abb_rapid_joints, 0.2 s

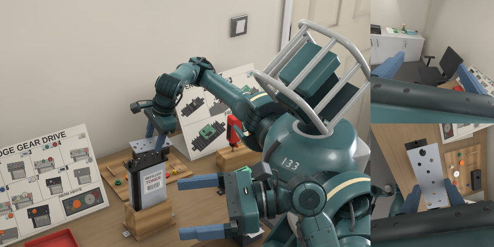R joints 111 75 -86 128 -86 109 38, 357 -335 324, 18 -20 -96, 21 -95 24, 49. L joints 69 59 -9 120 -113 77 29, 473 295 598, 95 -30 -11, -30 -95 7, 110. Torso joints 367. Base. Camera 698 946 1184, -28 -81 -52, -94 33 0
T_ROB_R: MoveAbsJ [110.7,74.6,-85.9,128.1,-86.4,108.5,38.5], vmax, fine, tool0;
T_ROB_R: g_MoveTo 49.1;
T_ROB_L: MoveAbsJ [68.8,58.5,-9.0,119.8,-113.2,77.2,29.1], vmax, fine, tool0;
T_ROB_L: g_MoveTo 110.0;
Set_torso [366.6];
Set_base [0.0,0.0,0.0];

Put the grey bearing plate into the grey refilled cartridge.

T_ROB_R: MoveAbsJ [109.3,66.7,-85.4,125.9,-78.3,109.6,45.3], vmax, fine, tool0;
T_ROB_R: g_MoveTo 34.9;
